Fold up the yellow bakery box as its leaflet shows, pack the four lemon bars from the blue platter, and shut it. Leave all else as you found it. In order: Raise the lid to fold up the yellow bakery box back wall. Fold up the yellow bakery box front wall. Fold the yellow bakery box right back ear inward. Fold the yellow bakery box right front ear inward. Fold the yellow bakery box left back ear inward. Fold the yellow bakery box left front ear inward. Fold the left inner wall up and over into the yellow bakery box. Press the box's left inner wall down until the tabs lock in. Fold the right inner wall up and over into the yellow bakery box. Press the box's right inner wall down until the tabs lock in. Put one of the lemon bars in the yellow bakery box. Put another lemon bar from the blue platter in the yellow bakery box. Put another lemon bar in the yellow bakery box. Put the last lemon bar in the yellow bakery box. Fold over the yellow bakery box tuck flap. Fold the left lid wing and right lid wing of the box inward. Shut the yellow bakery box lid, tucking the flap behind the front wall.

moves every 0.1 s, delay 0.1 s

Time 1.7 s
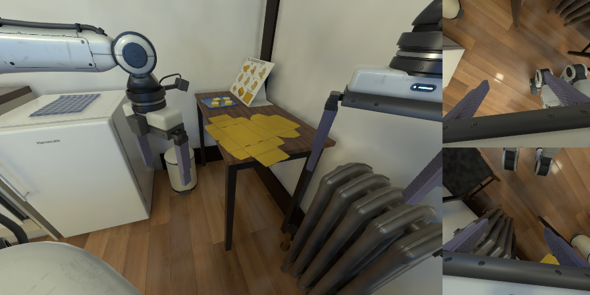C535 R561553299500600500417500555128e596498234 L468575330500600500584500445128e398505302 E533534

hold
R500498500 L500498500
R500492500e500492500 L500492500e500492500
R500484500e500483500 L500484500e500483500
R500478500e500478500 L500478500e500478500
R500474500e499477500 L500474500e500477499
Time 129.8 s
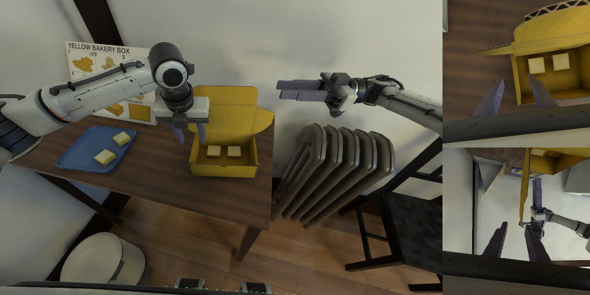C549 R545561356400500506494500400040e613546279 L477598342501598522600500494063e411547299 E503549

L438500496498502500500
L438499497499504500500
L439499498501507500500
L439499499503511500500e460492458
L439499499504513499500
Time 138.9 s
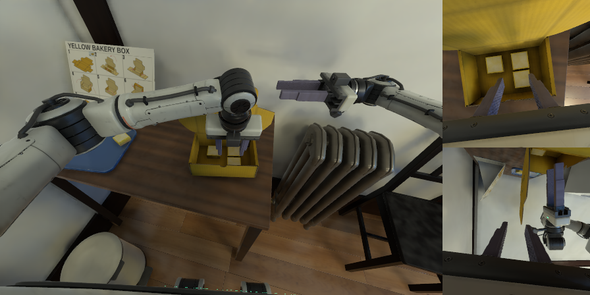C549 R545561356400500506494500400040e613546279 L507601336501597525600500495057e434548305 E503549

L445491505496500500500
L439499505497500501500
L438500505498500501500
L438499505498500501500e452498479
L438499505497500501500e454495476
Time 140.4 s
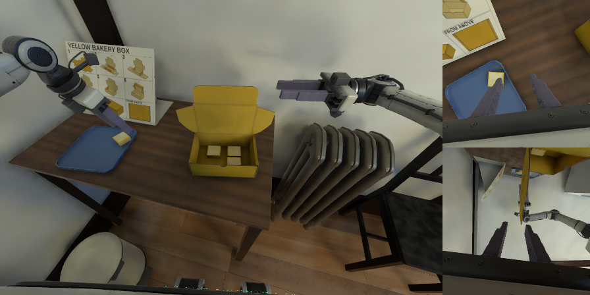C549 R545561356400500506494500400040e613546279 L415597359517596524585498448063e378545273 E503549

L466512518504513500500
L482522512503508500500
L494521507
L499515503
L501508501500500501500
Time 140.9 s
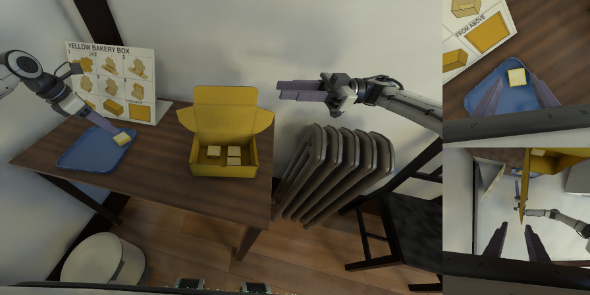C549 R545561356400500506494500400040e613546279 L402606366523594526575500434063e380548274 E503549

hold
hold
hold
L501504500
L502509501500500500497
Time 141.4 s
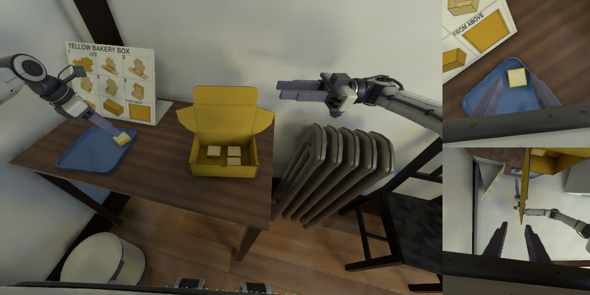C549 R545561356400500506494500400040e613546279 L402607366522594525575500434063e380548274 E503549

L503516502500499500500
L503521503
L503522503
L502519502501499500497
L501513501
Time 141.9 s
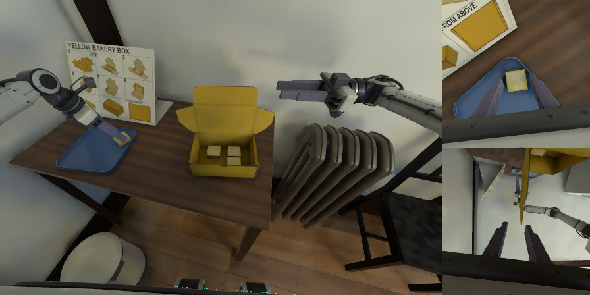C549 R545561356400500506494500400040e613546279 L404617367522594526576500435057e381552275 E503549

L501507501
hold
L500501500
L499500500500500500497
hold
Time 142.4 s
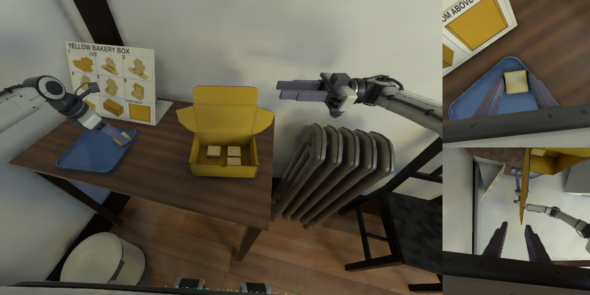C549 R545561356400500506494500400040e613546279 L404619367522594527576501435054e381553275 E503549

L500500500500500500497
hold
L500500500500500500497
hold
L500500500499500500497
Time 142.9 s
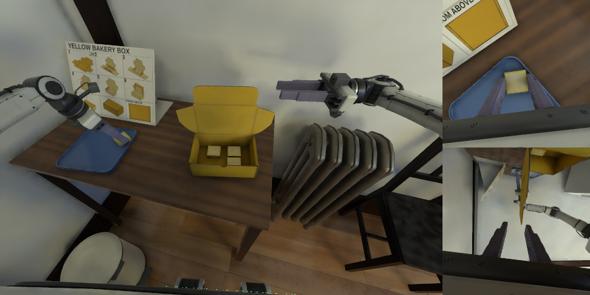C549 R545561356400500506494500400040e613546279 L404619367522594527576501435048e381553275 E503549

hold
L500500500500500500497
hold
hold
hold
L500495499
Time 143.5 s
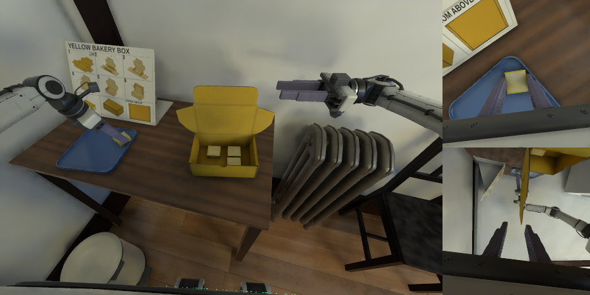C549 R545561356400500506494500400040e613546279 L404619367522594526576500435045e382553275 E503549

L499488498
L498475498
L498464496
L503459492499498500500
L512462488498494500500e493484493
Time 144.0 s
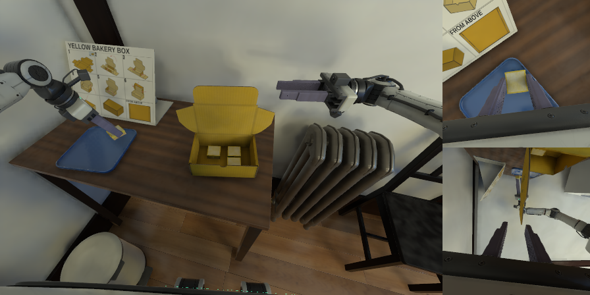C549 R545561356400500506494500400040e613546279 L403607366522594526576500435045e380549274 E503549

L529474484497489501500
L543487479496484501500
L551495476495482502500
L554497475494480502500
L556498476494480501500
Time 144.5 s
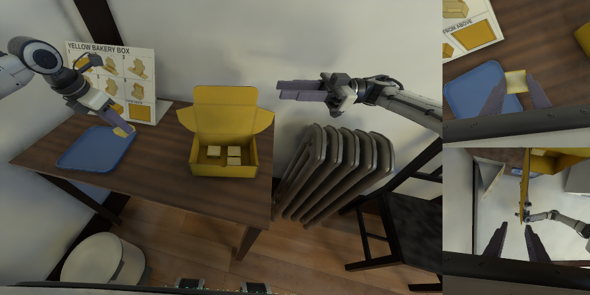C549 R545561356400500506494500400040e613546279 L426597354511596524592500461045e380545275 E503549

L556498476495480501500
L555498476495481501500e523500526
L556498478496483501500e528498529
L557500483498487500500e530500528
L558502488501492500500
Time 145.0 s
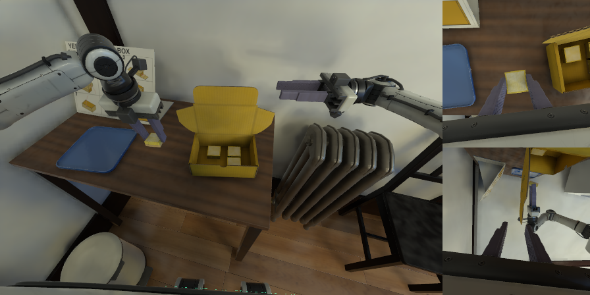C549 R545561356400500506494500400040e613546279 L453596342501598520599501490045e390545286 E503549

L559503491503497499500
L560503493503500499500
L558504494503500499500
L554503494504500499500
L540502495504500499500e531498512
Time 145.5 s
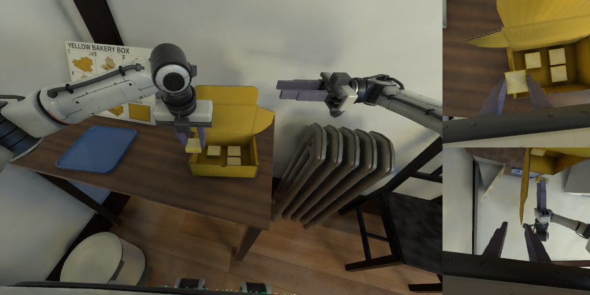C549 R545561356400500506494500400040e613546279 L485598337501597525600501495045e411547299 E503549

L525501498e520497507
L511500499
hold
L500500500
hold
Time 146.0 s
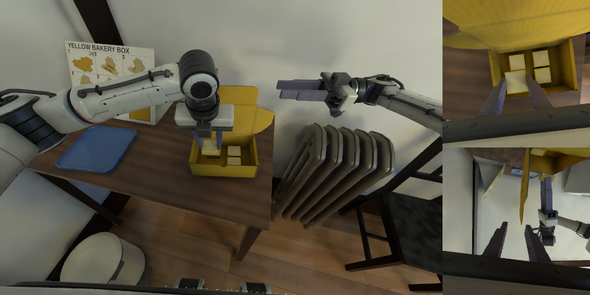C549 R545561356400500506494501400040e613546279 L495598336501596527600500495045e421547303 E503549

L500502500
L501507499501500500500
L502515498503500500500
L503528498504500500500
L503538498505500500500
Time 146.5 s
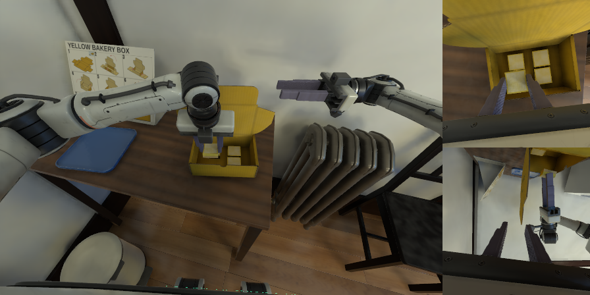C549 R545561356400500506494500400040e613546279 L495603336502595530600500495045e421549303 E503549

L503538500
L502532501502501500500
L501521501
L500511500500500500512
hold
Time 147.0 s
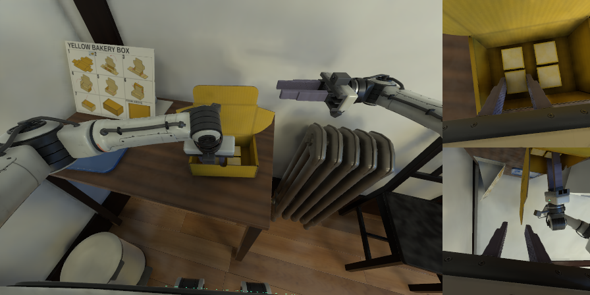C549 R545561356400500506494500400040e613546279 L496619336502594534600500494045e421558300 E503549

hold
hold
hold
hold
L500495499
L500487499
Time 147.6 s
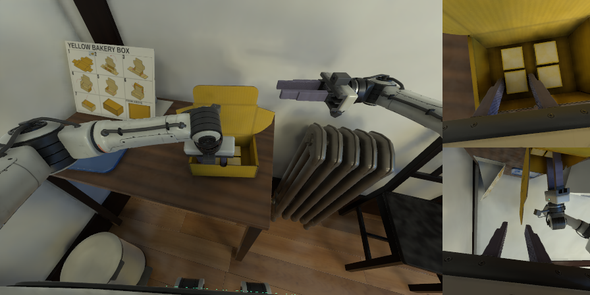C549 R545561356400500506494500400040e613546279 L496619336501594534600500495057e421558300 E503549

L498473500498500500500e499483504
L494461501496501500497
L486456503493505500500
L476458505491510500500
L463464506492518499500
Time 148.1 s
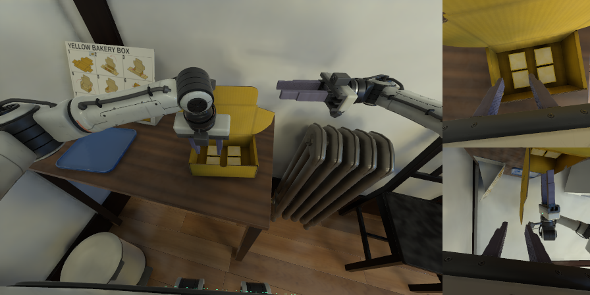C549 R545561356400500506494500400040e613546279 L492602336503596527599500489055e419550302 E503549

L453471506495525497497
L452475508498531496500
L457475510500535496497
L467474515504540495500
L475473518508544494497
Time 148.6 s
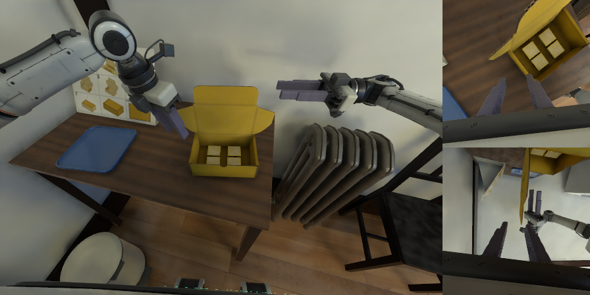C549 R545561356400500506494500400040e613546279 L469586341521597515579492440048e397544292 E503549

L480473520510546494500
L485474521511545494497
L494480523511540495500e509493508
L503486523511533497500
L507493518509523499500
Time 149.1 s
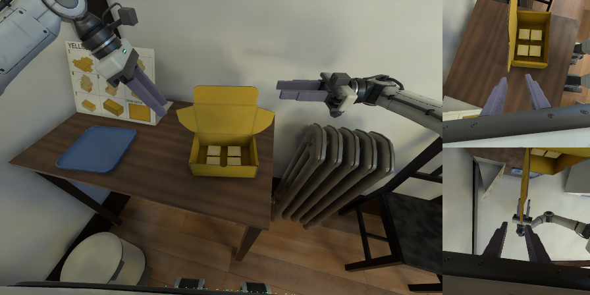C549 R545561356400500506494500400040e613546279 L462573353541591507512502401042e394541290 E503549

L508497512507513500500
L505499506
L502500502502501501497
hold
L500500500500500500500
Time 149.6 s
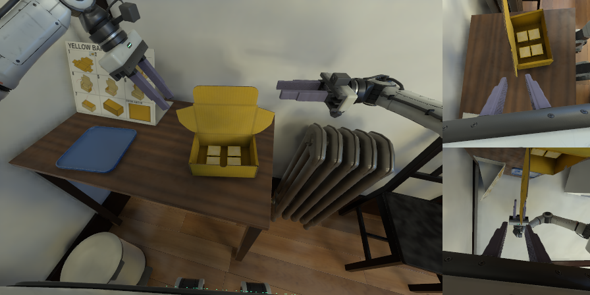C549 R545561356400500506494500400040e613546279 L464571357542590507494510401042e399540294 E503549

hold
hold
hold
R499500496502500500500
R499500492504500500500
R499500490505499500500
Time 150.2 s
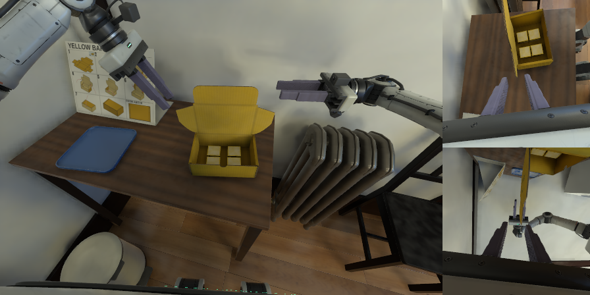C549 R545561356400500506494502400040e614546278 L464571357543590507494510401039e399540294 E503549

R499500491504499500500
R499500495
R501499498501500500500
hold
hold
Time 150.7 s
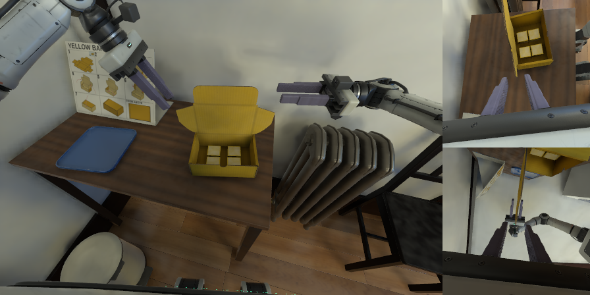C549 R544561352400500505495507400040e617546275 L464571357543590507494510401039e399540294 E503549

R495500500 L502505501500500500497
R489500500500500500494 L505511501500499500486
R481501501 L509518502
R475500501501500500485 L512524502
R472500501 L513526502
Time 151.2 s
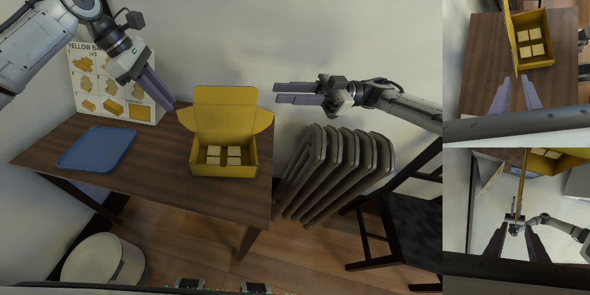C549 R540561353400500505495508400040e616547276 L466576358543590507495510401025e400542294 E503549

R472500501 L511524502
R474500501 L508518501
R477500501 L506512501
R483500501 L503505501
R489500500500500500475 L501501500500500500475
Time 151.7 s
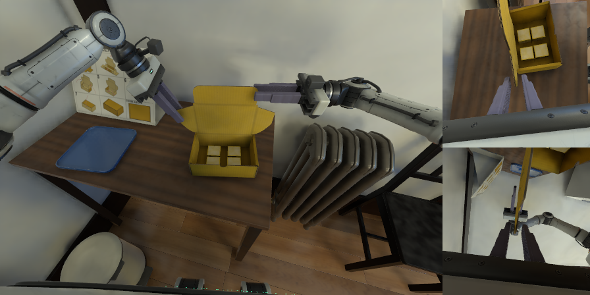C549 R525561353400500505495508400025e613547279 L472587358543590507495510401025e402548294 E503549

hold
R499500500
hold
hold
hold
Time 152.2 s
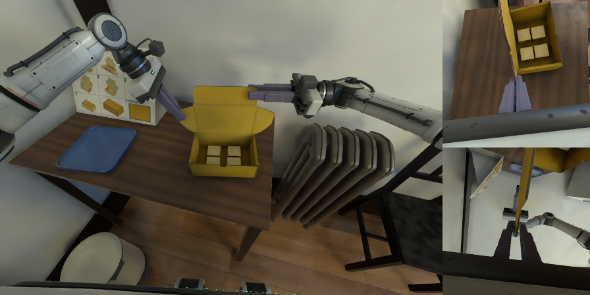C549 R522561353400500505495508400007e612548279 L472587358543590507495510401002e402548294 E503549

R500500499501500500500
R500501497507500499500
R500502494515500499500
R500504490528500499500
R500507486540500498500
